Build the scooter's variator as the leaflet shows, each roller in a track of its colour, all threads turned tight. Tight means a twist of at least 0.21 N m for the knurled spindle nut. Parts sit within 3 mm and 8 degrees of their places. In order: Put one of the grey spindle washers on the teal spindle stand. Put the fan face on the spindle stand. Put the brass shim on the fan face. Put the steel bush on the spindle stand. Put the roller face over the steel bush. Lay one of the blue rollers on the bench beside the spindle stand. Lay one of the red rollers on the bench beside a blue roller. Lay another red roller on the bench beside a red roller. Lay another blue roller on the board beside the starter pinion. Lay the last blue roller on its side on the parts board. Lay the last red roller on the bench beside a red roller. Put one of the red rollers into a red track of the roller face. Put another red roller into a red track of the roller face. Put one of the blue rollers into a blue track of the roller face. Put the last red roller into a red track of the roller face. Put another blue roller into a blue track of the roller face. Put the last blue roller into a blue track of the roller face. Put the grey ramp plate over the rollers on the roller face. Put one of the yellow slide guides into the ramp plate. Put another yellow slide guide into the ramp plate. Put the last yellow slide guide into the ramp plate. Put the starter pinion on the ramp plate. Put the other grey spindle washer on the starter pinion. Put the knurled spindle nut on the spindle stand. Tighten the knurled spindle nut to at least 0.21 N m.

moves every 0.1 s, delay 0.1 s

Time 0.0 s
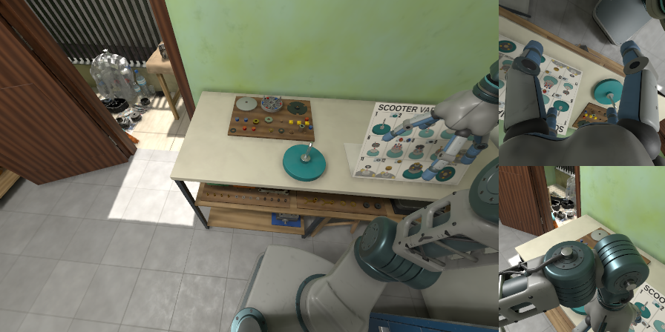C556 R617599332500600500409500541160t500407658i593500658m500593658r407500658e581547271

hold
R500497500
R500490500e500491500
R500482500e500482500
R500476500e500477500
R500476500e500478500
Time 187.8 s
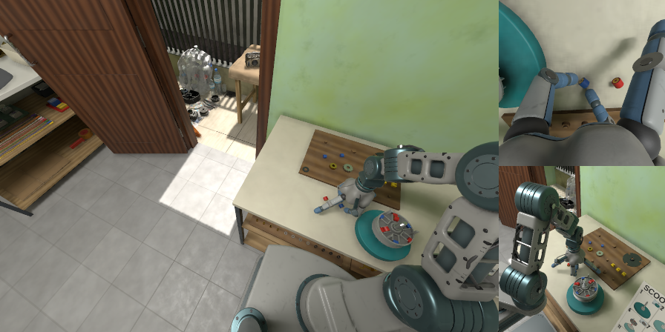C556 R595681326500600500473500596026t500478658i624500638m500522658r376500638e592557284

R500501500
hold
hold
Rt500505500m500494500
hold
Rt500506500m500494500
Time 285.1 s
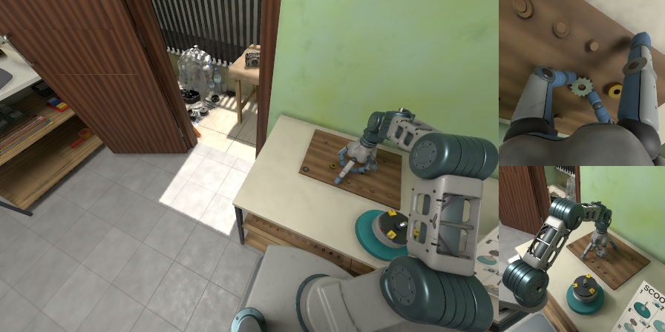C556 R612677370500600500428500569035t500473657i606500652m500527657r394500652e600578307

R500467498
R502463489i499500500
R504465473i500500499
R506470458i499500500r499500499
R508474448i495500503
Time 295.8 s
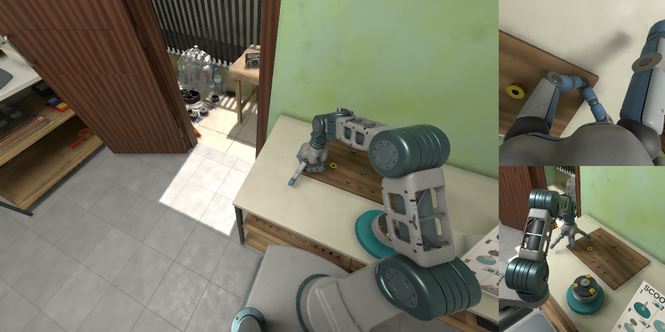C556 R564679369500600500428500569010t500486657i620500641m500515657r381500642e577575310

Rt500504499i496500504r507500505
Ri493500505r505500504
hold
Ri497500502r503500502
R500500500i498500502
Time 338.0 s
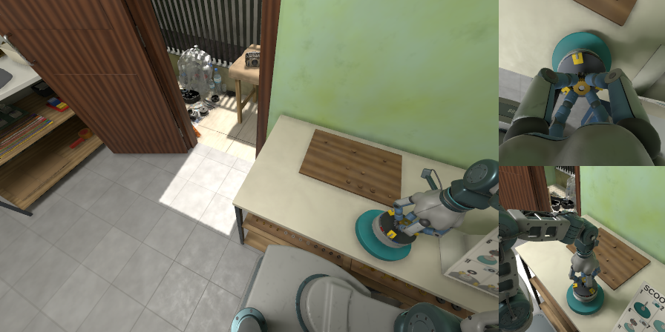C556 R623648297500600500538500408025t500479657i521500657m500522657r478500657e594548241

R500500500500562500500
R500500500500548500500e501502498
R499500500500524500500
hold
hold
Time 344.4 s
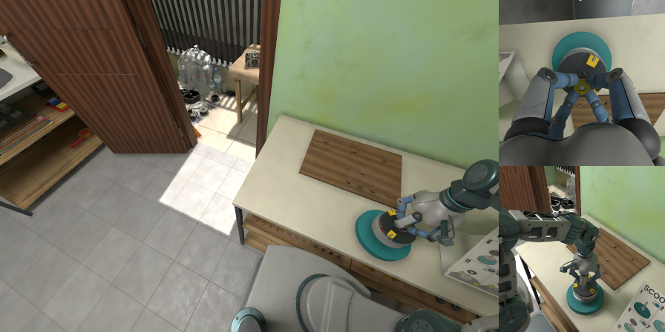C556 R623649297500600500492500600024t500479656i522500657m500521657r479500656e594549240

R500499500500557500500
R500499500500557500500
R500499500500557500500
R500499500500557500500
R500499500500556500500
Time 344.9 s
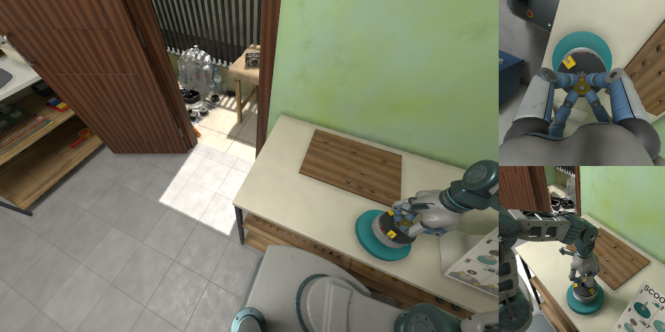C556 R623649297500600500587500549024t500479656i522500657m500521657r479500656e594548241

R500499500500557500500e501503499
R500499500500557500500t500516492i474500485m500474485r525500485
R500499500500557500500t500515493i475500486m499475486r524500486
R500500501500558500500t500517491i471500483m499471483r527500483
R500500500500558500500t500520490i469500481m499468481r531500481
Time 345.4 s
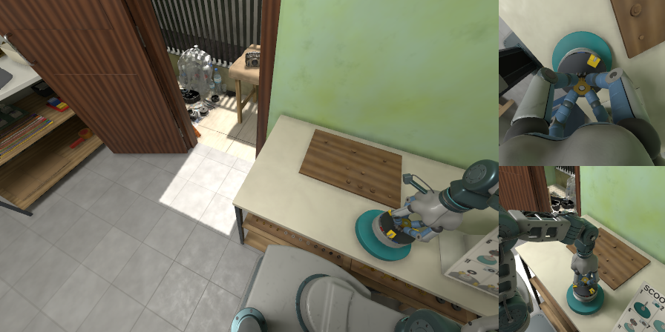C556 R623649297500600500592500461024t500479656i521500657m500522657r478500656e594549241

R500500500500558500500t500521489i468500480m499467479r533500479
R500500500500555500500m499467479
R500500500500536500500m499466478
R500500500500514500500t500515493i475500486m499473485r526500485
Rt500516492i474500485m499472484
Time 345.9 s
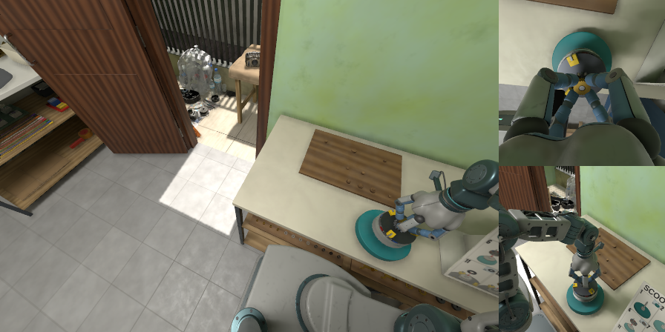C556 R623649297500600500544500410024t500479656i521500657m500522657r479500656e595548241

Rt500518491i471500483m499469482r530500482
Rt500520489i468500480m499466478r533500479
R500500500500502500500t500511495i483500491m499482491r518500491
Rt500499500i501500500m500501500r499500500
Rt500498500i502500500m500502500r498500500
Rt500496500i504500500m500504500r496500500
Rt500496500i504500500m500504500r496500500
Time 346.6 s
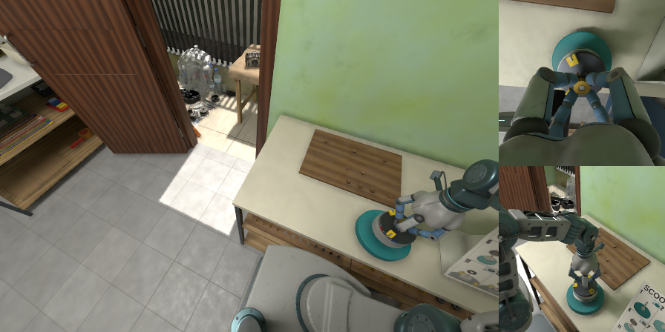C556 R623649297500600500542500409031t500475656i525500657m500525657r475500657e594548241

hold
Ri503500500m500503500r497500500
Rt500498501
Rt500498501i502500500m500502500r498500500
hold
Rt500499500
Rt500499500
hold
R500498500
R500493500
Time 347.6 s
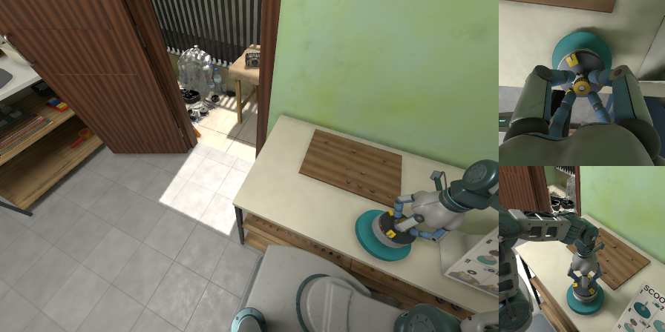C556 R623648297500600500542500409040t500471657i529500657m500529657r471500657e594548241

R500485500
R499474501
R496465503500498500500
R485466513500493500500
R472472525500488500500
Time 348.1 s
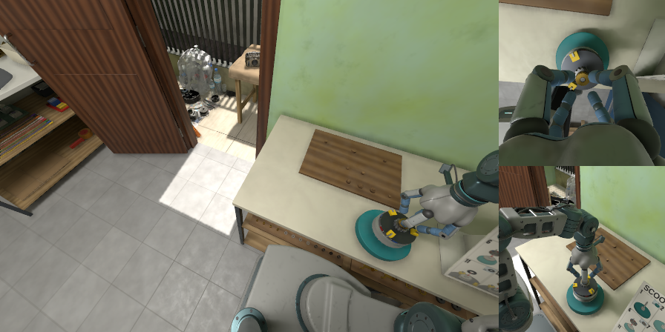C556 R620635300500600501546500411040t500471657i529500657m500529657r471500657e592547237

R462481535499484500500
R458487538499482500500
R460492536500483500500
R464496531500485501500
R471503524500488501500
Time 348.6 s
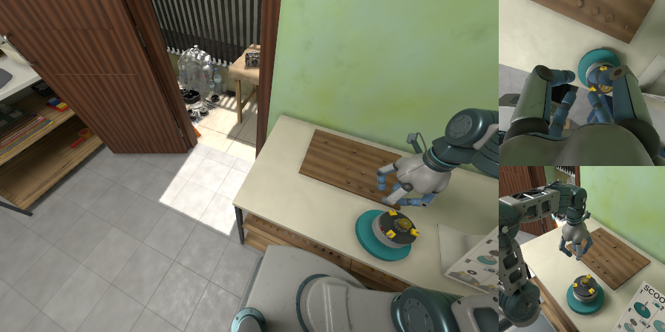C556 R600628317500600500570500428040t500471657i529500657m500529657r471500657e592548247

R480509518500491500500
R490510510
R496509503
R499506500
hold
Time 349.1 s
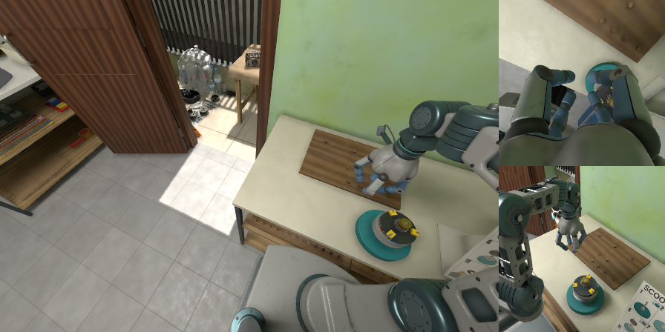C556 R594632322500600500575499434040t500471657i529500657m500529657r471500657e591548253

hold
hold
hold
hold
hold
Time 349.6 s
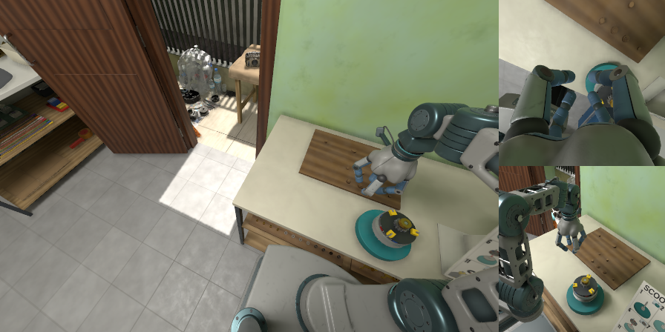C556 R594632322500600500575500434040t500471657i529500657m500529657r471500657e591548253

hold
hold
hold
hold
hold
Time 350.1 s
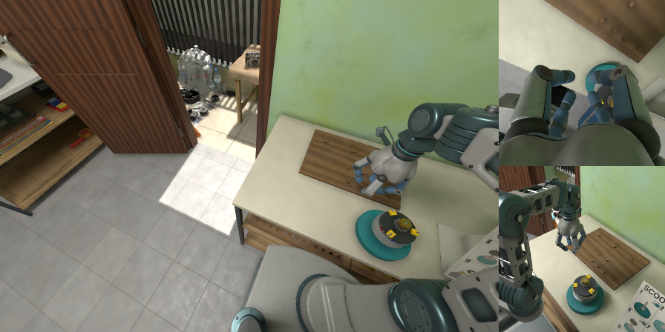C556 R594632322500600500575500434040t500471657i529500657m500529657r471500657e591548253

done
